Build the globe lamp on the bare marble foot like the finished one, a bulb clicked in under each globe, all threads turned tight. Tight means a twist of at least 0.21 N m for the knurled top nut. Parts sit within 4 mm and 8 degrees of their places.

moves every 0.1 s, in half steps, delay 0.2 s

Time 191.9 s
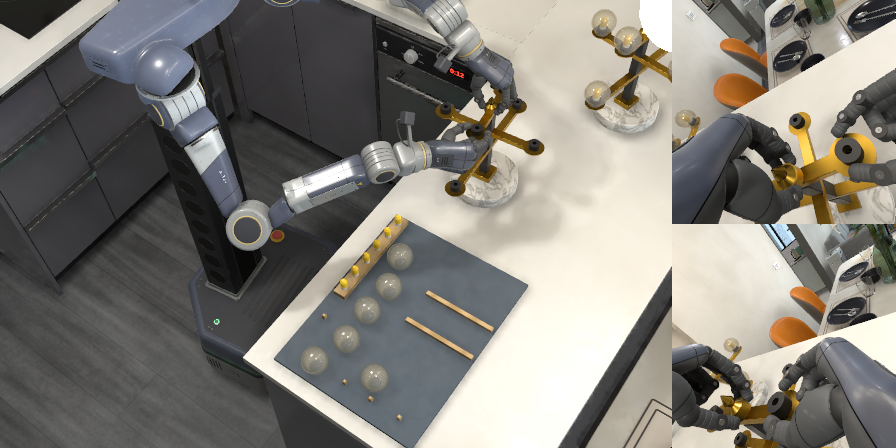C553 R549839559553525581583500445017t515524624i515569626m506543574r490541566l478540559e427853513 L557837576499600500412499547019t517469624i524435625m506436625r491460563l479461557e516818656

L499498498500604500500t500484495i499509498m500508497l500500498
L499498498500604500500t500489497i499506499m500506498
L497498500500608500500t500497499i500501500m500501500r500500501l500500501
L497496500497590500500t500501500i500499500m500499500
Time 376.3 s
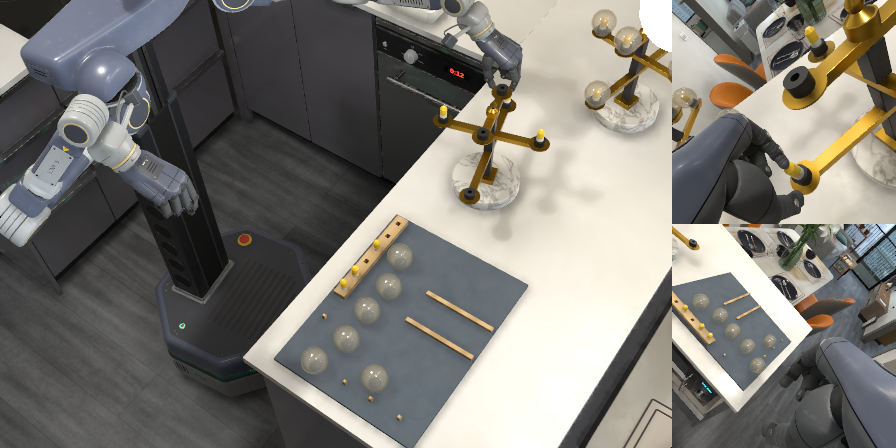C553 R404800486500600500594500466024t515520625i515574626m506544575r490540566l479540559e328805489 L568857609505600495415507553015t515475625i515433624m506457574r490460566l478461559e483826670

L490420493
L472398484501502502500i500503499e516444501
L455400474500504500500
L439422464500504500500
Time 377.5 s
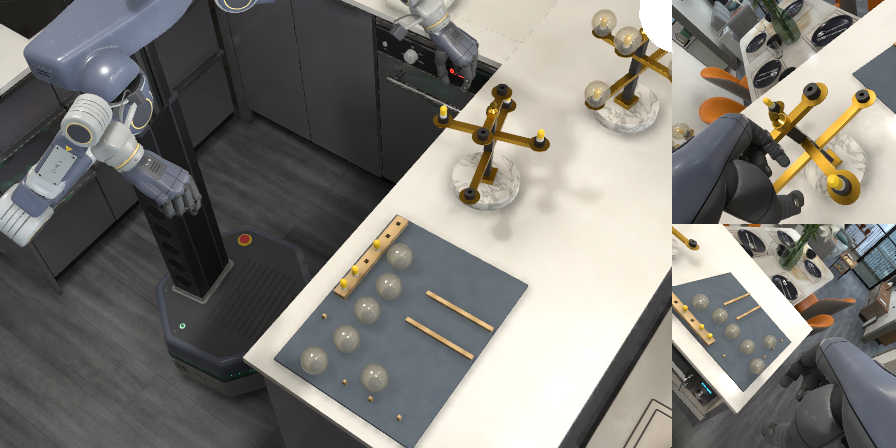C553 R405800486500600500594500466024t515520625i515574626m506544575r490540566l479540559e328805489 L537832587501600498419502558016t515475625i516431626m506457574r490460566l478461559e487816668

L426552446e501528472
L427556448500504500500e500530470
L425556449500504500500e498530468
L424554447500504500500e499528463
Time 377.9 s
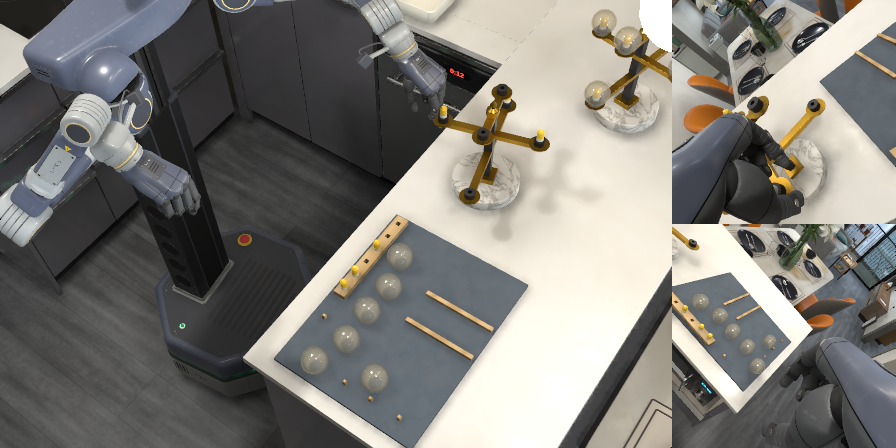C553 R405800486500600500594500466024t515520625i515574626m506544575r490540566l479540559e328805489 L519841574500600499421501561016t515475625i516431626m506457574r490460566l478461559e487820663

L426554446500506500500e498528458
L427556448e496528455
L427556448500504500500e495526451
L425554449500504500500e493526448
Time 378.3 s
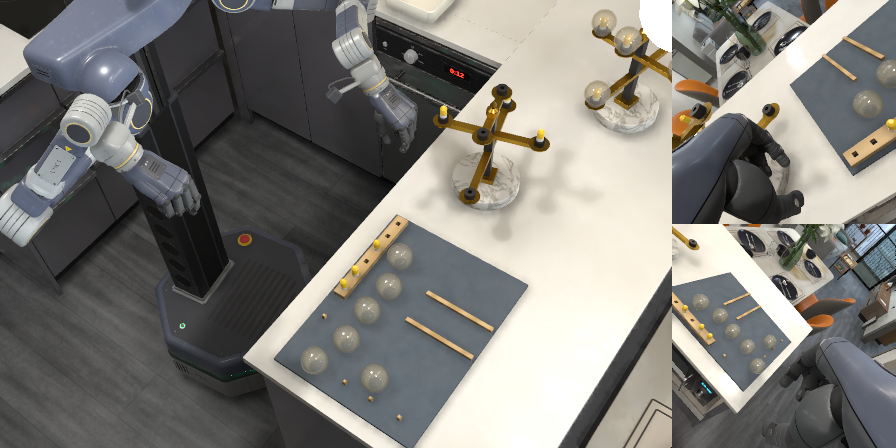C553 R405800486500600500594500466024t515520625i515574626m506544575r490540566l479540559e328805489 L503853562501600499423501564016t515475625i516431626m506457574r490460566l478461559e487827655

L425554449500504500500e490526445
L425554449500504500500e486526443
L427554448500504500500e485524441
L433550453500504500500e483522445
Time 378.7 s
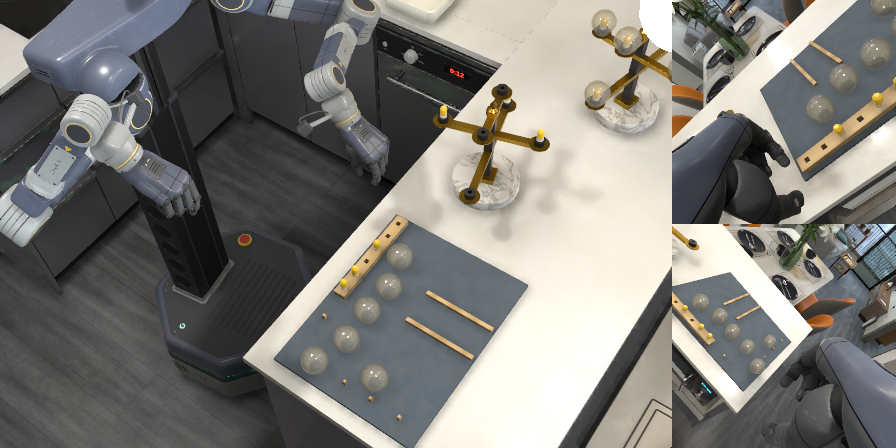C553 R405800486500600500594500466024t515520625i515574626m506544575r490540566l479540559e328805489 L487866551501600500425501566016t515475625i516431626m506457574r490460566l478461559e485832644

L444542463500504500500e483518455
L462528476e488512469
L483512491
hold
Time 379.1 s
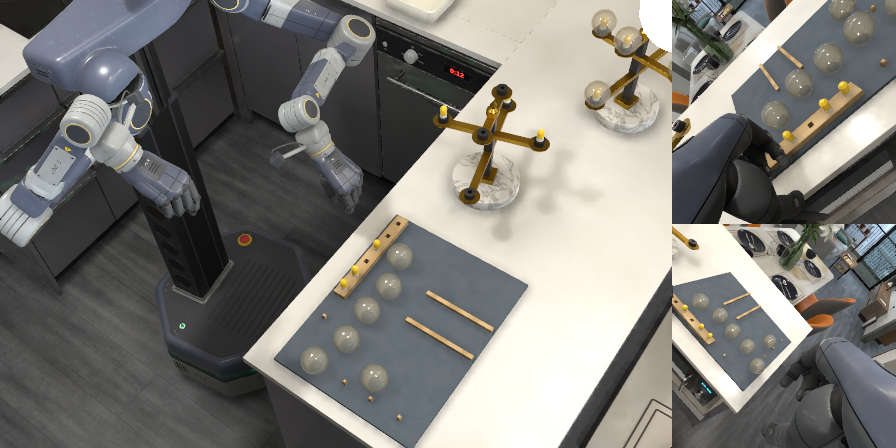C553 R405800486500600500594500466024t515520625i515574626m506544575r490540566l479540559e328805489 L472877540501600500427500568016t515475625i516431626m506457574r490460566l478461559e481837632

hold
hold
hold
hold
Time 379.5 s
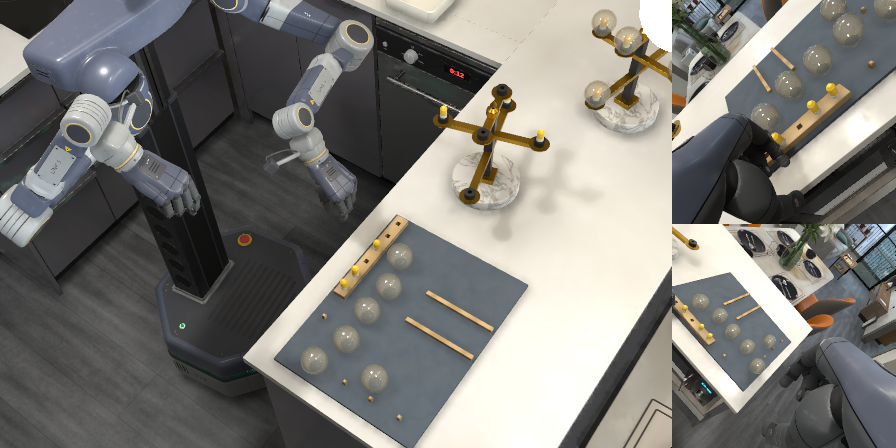C553 R405800486500600500594500466024t515520625i515574626m506544575r490540566l479540559e328805489 L470878539501600500427500569016t515475625i516431626m506457574r490460566l478461559e481838630

hold
L499500506
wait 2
L500498503
B500499500
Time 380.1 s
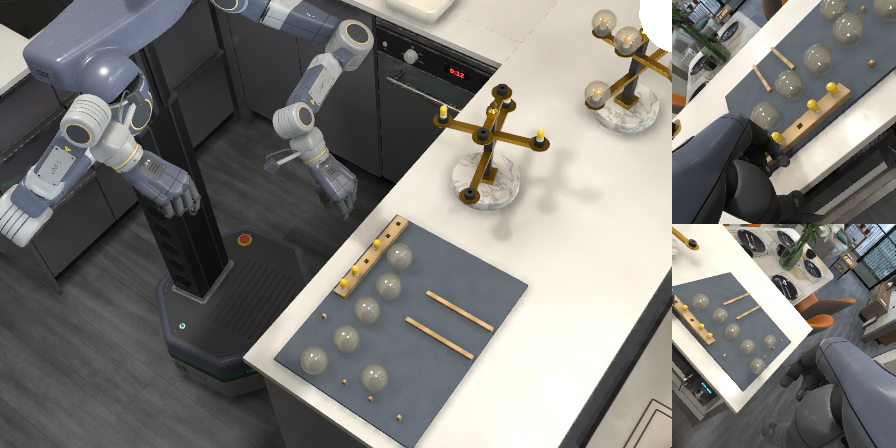C553 R405800486500600500594500466024t515520625i515574626m506544575r490540566l479540559e328805489 L470878539501600500427500569016t515475625i516431626m506457574r490460566l478461559e481838630

B502493504
B507483510
B512471517
B516460523
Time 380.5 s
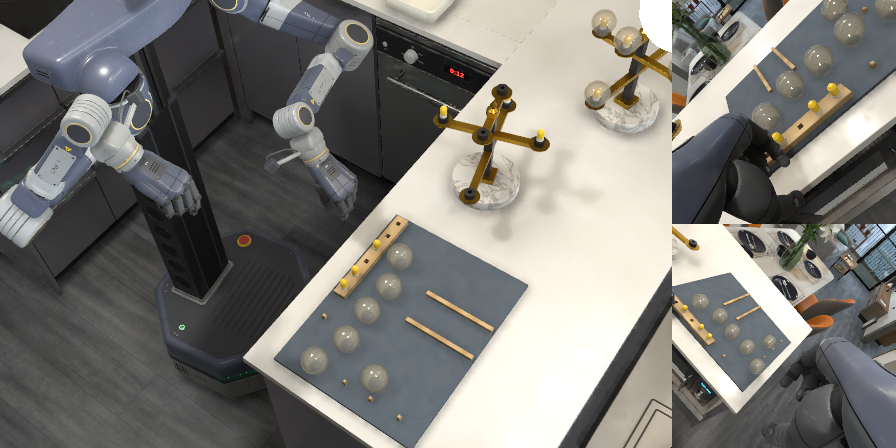C553 R406799485500600500594500467024t515520625i515574626m506544575r490540566l479540559e328805488 L471878539501600500427501568016t515475625i516431626m506457574r490460566l478461559e480838629

B519453527
B521449530
B522447531
B521449530
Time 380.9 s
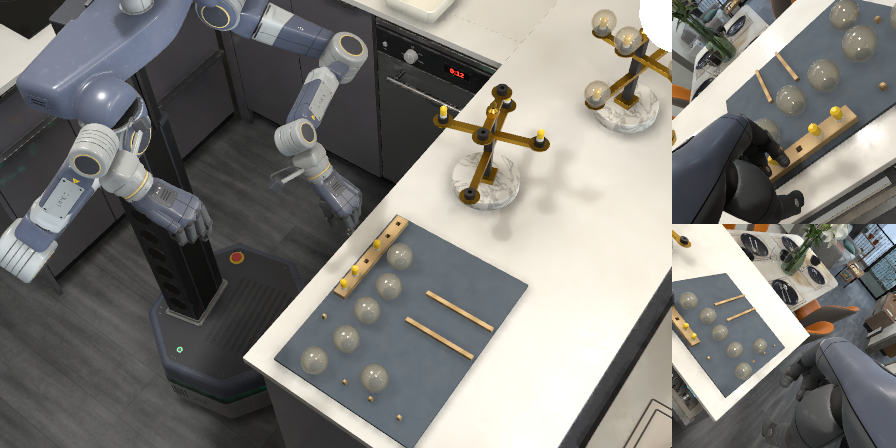C553 R413800467500600500596500473024t515520625i515574626m506544575r490540566l479540559e334805468 L474878526501600500422500563016t515475625i516431626m506457574r490460566l478461559e477838619

B518455527
B515463522
B511472516
B507484510
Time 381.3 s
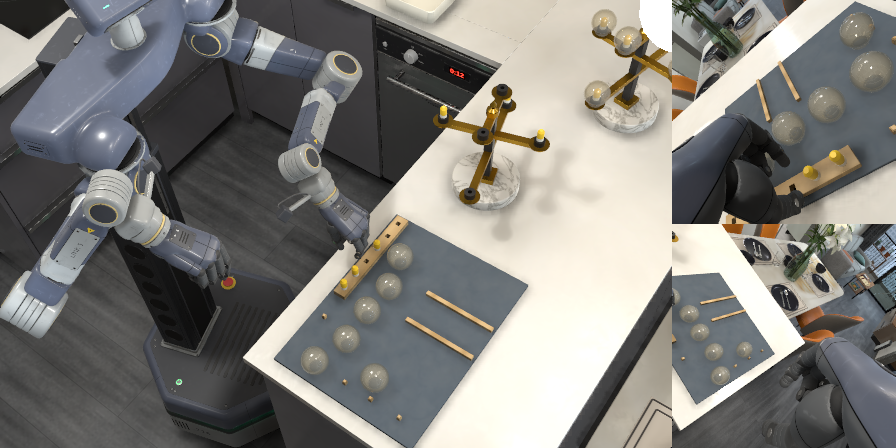C553 R423800448500600500598501482024t515520625i515574626m506544575r490540566l479540559e345805441 L478878511501600501417500556016t515475625i516431626m506457574r490460566l478461559e473838605

hold
hold
hold
hold
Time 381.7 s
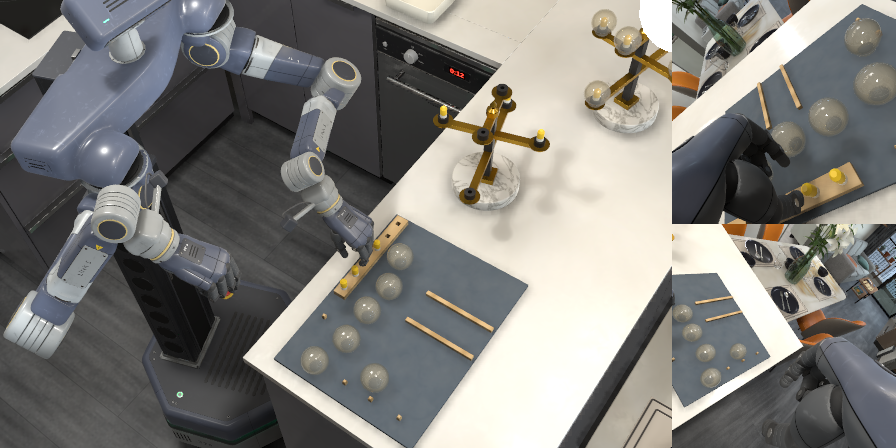C553 R426800443500600500599500484024t515520625i515574626m506544575r490540566l479540559e350804431 L480878508501600500415500553016t515475625i516431626m506457574r490460566l478461559e473838600

hold
hold
hold
hold
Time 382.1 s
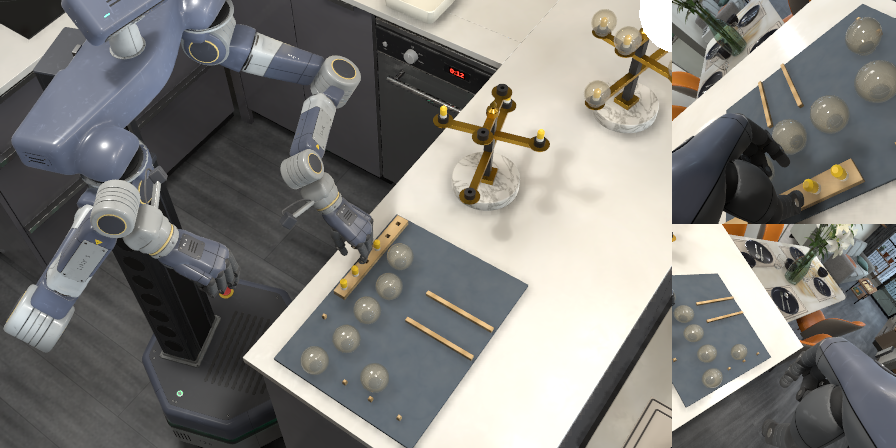C553 R426800444500600500599500484024t515520625i515574626m506544575r490540566l479540559e350805432 L480878508501600500416500554016t515475625i516431626m506457574r490460566l478461559e473838600

hold
hold
L500514503
L500530503
